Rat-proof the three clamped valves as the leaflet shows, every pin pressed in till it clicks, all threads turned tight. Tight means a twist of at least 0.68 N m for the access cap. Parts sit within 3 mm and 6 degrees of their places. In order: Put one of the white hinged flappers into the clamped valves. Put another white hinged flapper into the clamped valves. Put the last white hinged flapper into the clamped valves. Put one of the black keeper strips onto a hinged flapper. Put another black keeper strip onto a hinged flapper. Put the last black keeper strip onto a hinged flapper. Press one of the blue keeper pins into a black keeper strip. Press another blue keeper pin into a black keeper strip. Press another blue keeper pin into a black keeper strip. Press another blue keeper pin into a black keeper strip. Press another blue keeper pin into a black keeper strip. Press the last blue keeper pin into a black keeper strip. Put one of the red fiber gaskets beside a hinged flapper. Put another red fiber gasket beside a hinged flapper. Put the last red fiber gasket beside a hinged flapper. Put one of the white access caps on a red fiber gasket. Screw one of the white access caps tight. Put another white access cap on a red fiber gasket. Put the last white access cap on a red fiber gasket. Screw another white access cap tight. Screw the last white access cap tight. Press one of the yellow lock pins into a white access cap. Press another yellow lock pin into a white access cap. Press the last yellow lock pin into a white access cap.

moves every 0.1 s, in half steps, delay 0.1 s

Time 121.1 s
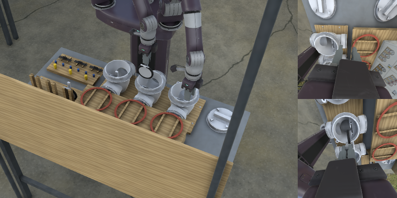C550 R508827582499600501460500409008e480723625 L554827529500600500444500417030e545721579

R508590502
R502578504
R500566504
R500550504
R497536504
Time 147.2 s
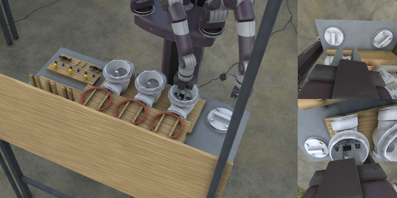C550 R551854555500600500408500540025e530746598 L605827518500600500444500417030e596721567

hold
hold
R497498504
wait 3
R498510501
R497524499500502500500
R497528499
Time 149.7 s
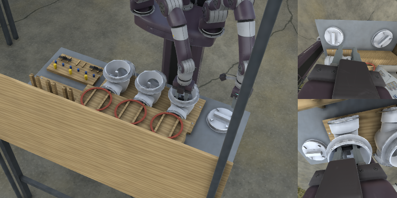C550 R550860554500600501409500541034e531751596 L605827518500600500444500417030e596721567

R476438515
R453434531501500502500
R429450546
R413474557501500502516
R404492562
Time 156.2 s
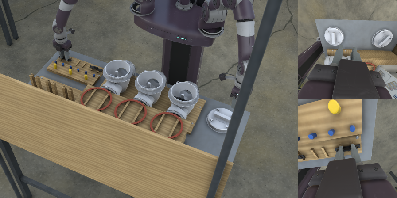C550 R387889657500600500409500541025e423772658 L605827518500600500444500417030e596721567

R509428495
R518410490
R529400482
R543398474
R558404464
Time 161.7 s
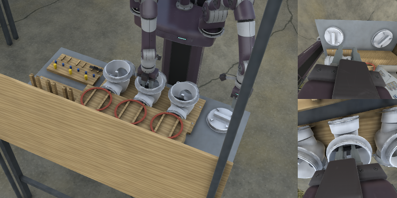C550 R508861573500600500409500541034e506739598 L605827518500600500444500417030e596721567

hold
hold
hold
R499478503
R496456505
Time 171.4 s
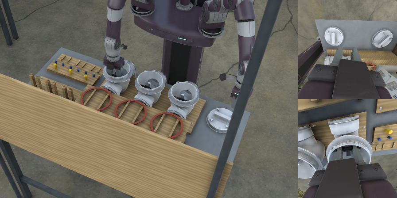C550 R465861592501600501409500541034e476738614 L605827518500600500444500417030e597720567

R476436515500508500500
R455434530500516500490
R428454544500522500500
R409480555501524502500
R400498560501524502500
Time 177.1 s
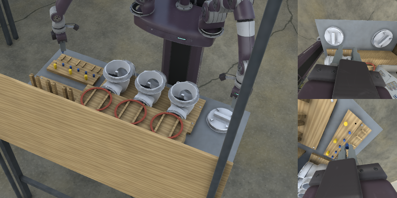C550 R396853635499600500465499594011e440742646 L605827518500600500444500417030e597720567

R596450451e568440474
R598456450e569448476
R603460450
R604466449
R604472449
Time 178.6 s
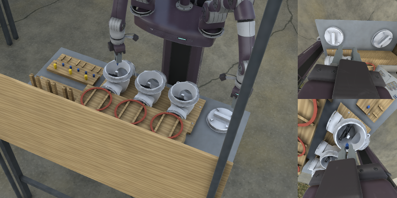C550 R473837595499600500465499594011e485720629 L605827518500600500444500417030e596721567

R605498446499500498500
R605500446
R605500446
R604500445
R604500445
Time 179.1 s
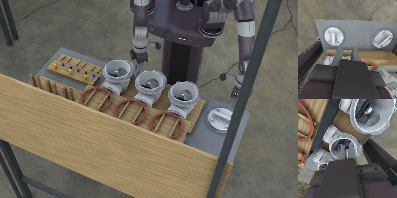C550 R503837579498600500465499594011e502723619 L605827518500600500444500417030e596721567

R605500446
R603500447
R603502447
R603508447
R596516451
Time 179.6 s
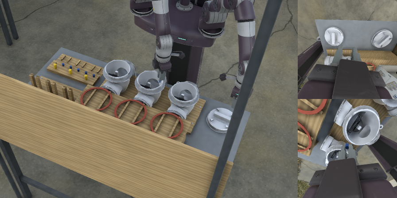C550 R527838566499600501465499594011e513728612 L605827518500600500444500417030e596720567

R584526458
R562538468
R541544480
R520540491
R508532498
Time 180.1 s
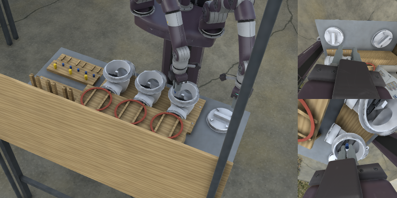C550 R544847557500600501465499594011e525742603 L605827518500600500444500417030e596720567

R501518502
hold
hold
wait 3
R497500504
hold
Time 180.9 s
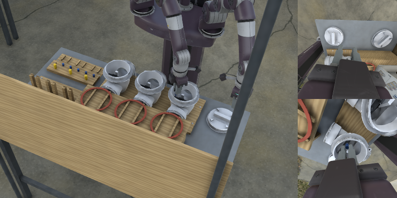C550 R544850557500600500465500594011e525743602 L605827518500600500444500417030e596720567

R497498504
hold
hold
R499510503
R500520504500498500500
R500524504
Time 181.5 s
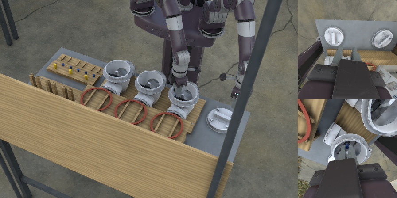C550 R544852557500600500464500593011e525745602 L605827518500600500444500417030e596720567

R499520503
R499518503
R499518503
R499522503
R499522503
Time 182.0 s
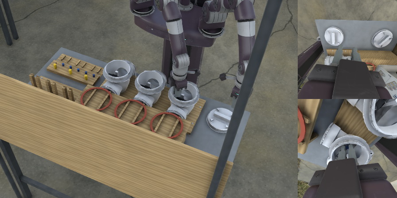C550 R544856557500600500464500593011e526748600 L605827518500600500444500417030e596720567

hold
R496512502500500500500
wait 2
R499504503
R499496503
hold
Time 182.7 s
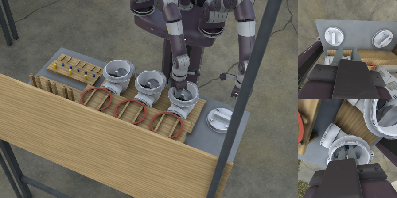C550 R544857557500600500464500593011e526749600 L605827518500600500444500417030e596721567

hold
hold
hold
R498496501500500500510
R498498501500500500506
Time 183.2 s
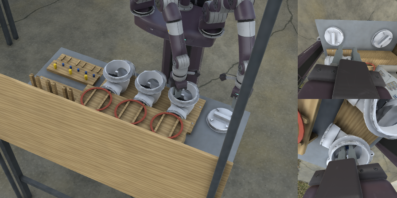C550 R544857557500600500464500593011e526748600 L605827518500600500444500417030e596720567

hold
hold
hold
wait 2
R496478505
R489456509
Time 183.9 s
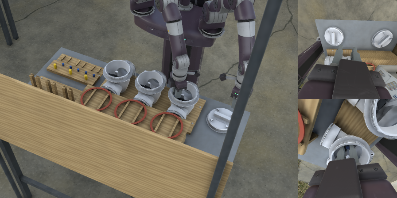C550 R544856557500600500464500593017e526747601 L605827518500600500444500417030e596720567

R466444521
R438446537500500500507
R415464549
R402482554
R398494556e444474531 Le502500499
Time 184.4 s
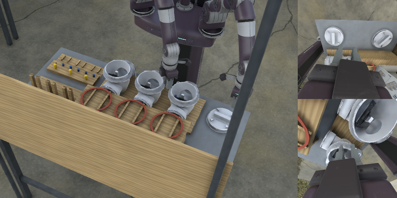C550 R527845566500600499464501593024e515734608 L605827518500600500444500417030e596720567

R398496556
R398498559
R398498559
R398500559
R395500558
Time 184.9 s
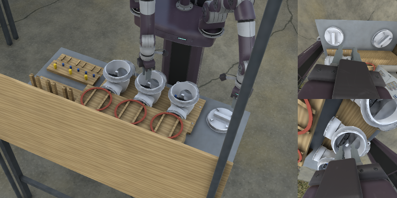C550 R501845580500600500464501593024e500728616 L605827518500600500444500417030e597720567

R397500557
R397502557501500502500
R397502557
R397504557501500502500
R397506557
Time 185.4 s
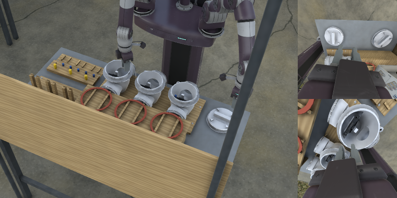C550 R474846594501600500464501593024e485726623 L605827518500600500444500417030e597721567

R397508557
R397512557501500502500
R398514556
R398518556
R398520556
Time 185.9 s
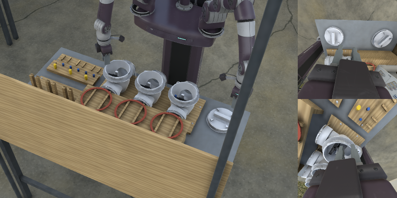C550 R451849607501600499464501593024e471728628 L605827518500600500444500417030e597720567

R398524556
R397526554
R399530553
R400532555501502502500
R400534555
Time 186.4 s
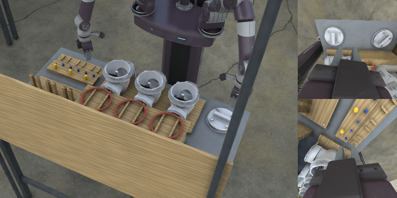C550 R425855621501600500464501593024e454735635 L605827518500600500444500417030e597720567

R402536554
R402538554
R403540551
R410546548
R421550543
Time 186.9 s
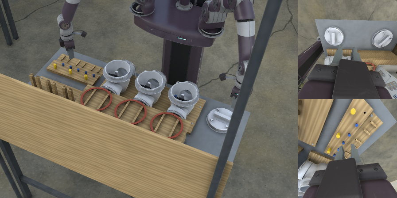C550 R400865634501600500465501594024e438749644 L605827518500600500444500417030e597720567

R440552536
R459550525
R477542513
R491532505
R499518503
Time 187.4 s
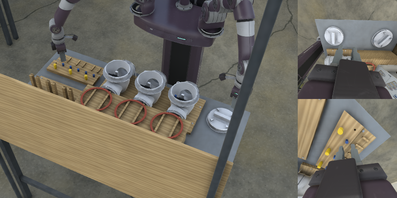C550 R388878641501600500465500594024e430765648 L605827518500600500444500417030e597720567

hold
hold
hold
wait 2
R504498500
hold
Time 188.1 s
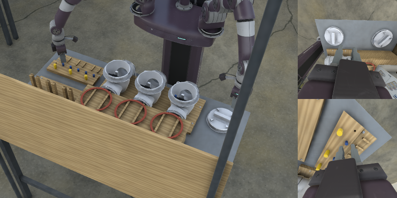C550 R388879641500600500465500594024e430767648 L605827518500600500444500417030e597720567

hold
hold
R500508500
R499518498498498501500
R502524499
R501522502
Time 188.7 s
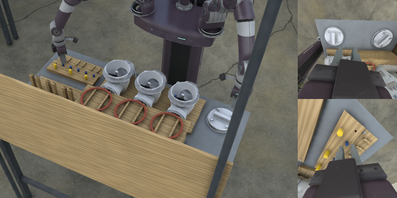C550 R388882640500600500464500593024e429770648 L605827518500600500444500417030e597720567

R500518500
R501514502
R500506500
hold
hold
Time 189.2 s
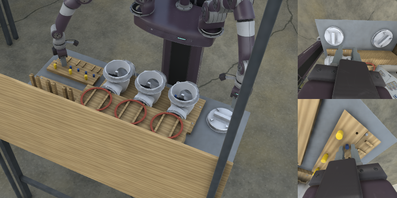C550 R388886640500600500464500593024e429773648 L605827518500600500444500417030e597720567

R501498502500500500476
hold
hold
R503498501
hold
hold
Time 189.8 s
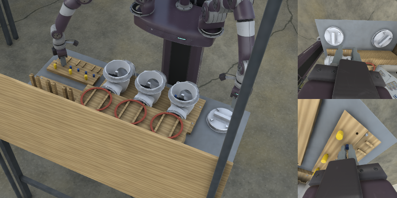C550 R388886640500600500464500593011e429773648 L605827518500600500444500417030e597720567

hold
R501480502
R503458501
R508434498
R515418494
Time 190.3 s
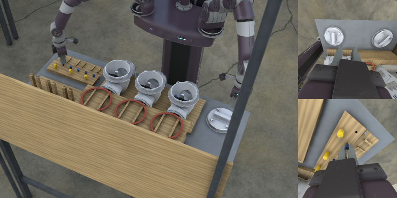C550 R388879640499600500464500593011e430766648 L605827518500600500444500417030e597720567

R529406486
R543402479
R557406471
R568414465e558418482
R578424459e566428482
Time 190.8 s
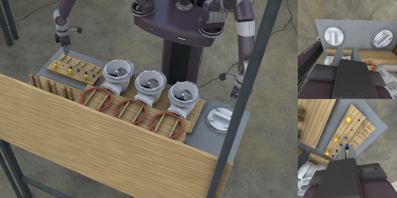C550 R398857635499600500464500593011e438747646 L605827518500600500444500417030e597720567

R586432457
R589442455
R592450452
R596460450
R599470448
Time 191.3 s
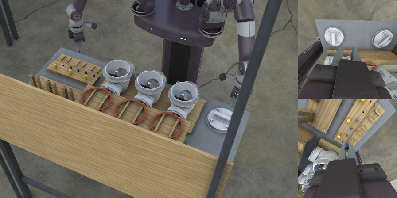C550 R422841621499600500464500593011e459727640 L605827518500600500444500417030e597720567

R600478449
R601484447
R602490448
R602496448501500497500
R601498447
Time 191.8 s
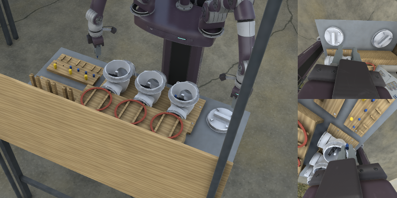C550 R448838607499600500464499593011e474722634 L605827518500600500444500417030e597720567

R601498447
R601498447
R601498447
R601498447
R601500447
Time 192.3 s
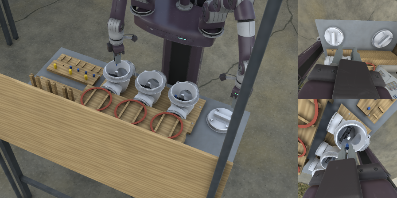C550 R471837594499600501464499593011e485721628 L605827518500600500444500417030e597720567

R601502447
R599504448
R590514452
R576528460499500498500
R553542473
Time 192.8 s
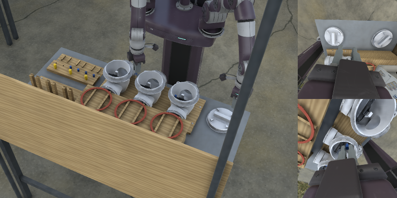C550 R498840579499600501464499593011e499725617 L605827518500600500444500417030e596720567

R531548485
R511544496
R503534501
hold
R499504503
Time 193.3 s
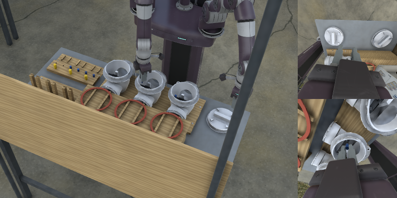C550 R502850577500600500464500593011e501732611 L605827518500600500444500417030e596720567

hold
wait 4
R497500504
hold
hold
hold
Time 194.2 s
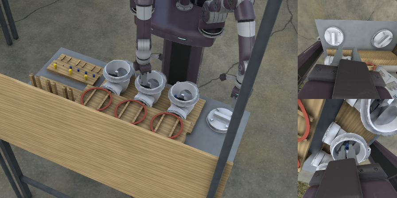C550 R502850577500600500464500593011e501732611 L605827518500600500444500417030e597720567

R498510501
R497520499
R497522499
R499518503
R500516504
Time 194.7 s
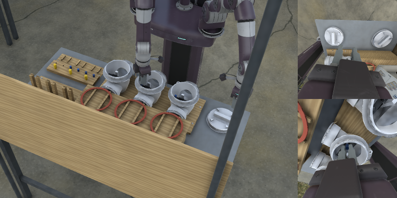C550 R501854576500600500464500593011e501735609 L605827518500600500444500417030e597720567

R499518503
R499520503
R499520503e499520498 Le502502499
R499518503
hold
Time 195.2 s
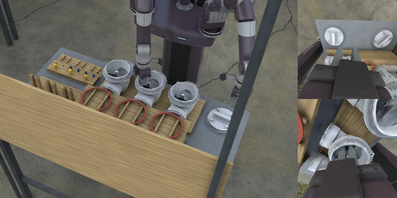C550 R501858576500600500464500593011e501739608 L605827518500600500444500417030e597721567

hold
R499502503
R499496503
hold
hold
R499496503498500501500
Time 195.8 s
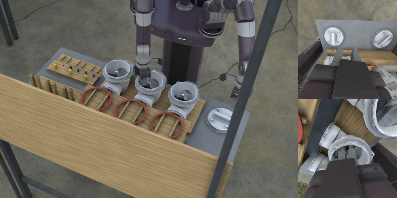C550 R501858576500600500464500593011e501739608 L605827518500600500444500417030e597721567

hold
hold
R499496503500500500510
R499498503500500500506
hold
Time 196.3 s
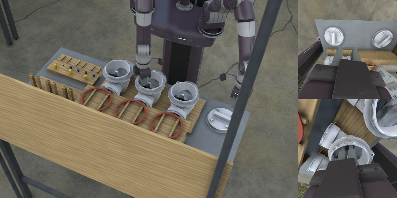C550 R501858576500600500464500593015e501738608 L605827518500600500444500417030e597720567

hold
hold
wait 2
R497480504
R492460507
R471448518
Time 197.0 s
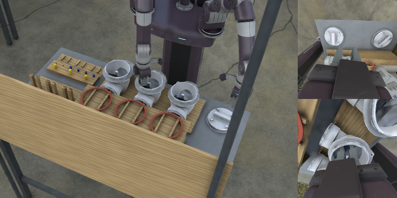C550 R501855576500600500464500593017e501735610 L605827518500600500444500417030e597720567

R446450534499500498507
R423466547
R411484554
R406496557
R406500557
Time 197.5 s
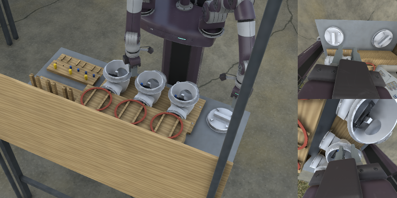C550 R484847586501600499464502593024e489728620 L605827518500600500444500417030e597720567

R406502557
R404504558
R403506556
R406508557
R406512557
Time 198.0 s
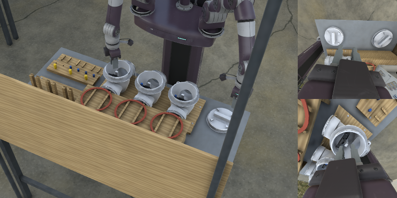C550 R460848600501600499464501593024e474728627 L605827518500600500444500417030e597720567

R405516555
R405520555
R405524555
R407528556501500502500
R409532555
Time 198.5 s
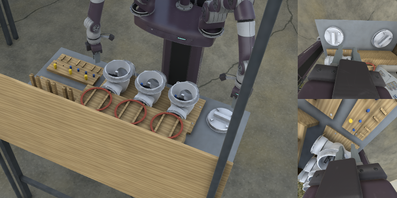C550 R435853614501600499464501593024e458734633 L605827518500600500444500417030e597720567

R411536554
R410538552
R412544551
R413548550
R422552545
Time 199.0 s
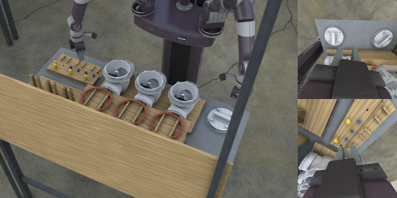C550 R415861626501600499464501593024e445744639 L605827518500600500444500417030e597720567

R434554538
R454556528
R474554519
R489542509
R496530505
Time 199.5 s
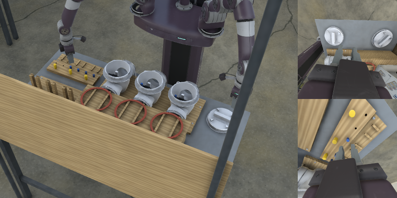C550 R400877635501600500464501593024e434761644 L605827518500600500444500417030e597720567

R499516503
hold
hold
hold
hold
hold
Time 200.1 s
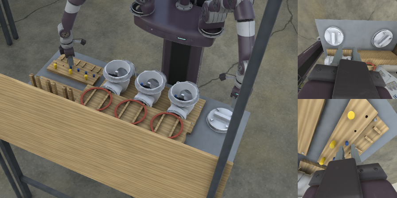C550 R399880635500600500464500593024e434763644 L605827518500600500444500417030e597720567

R502498499
hold
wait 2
R503512501
R503526501
R503530501
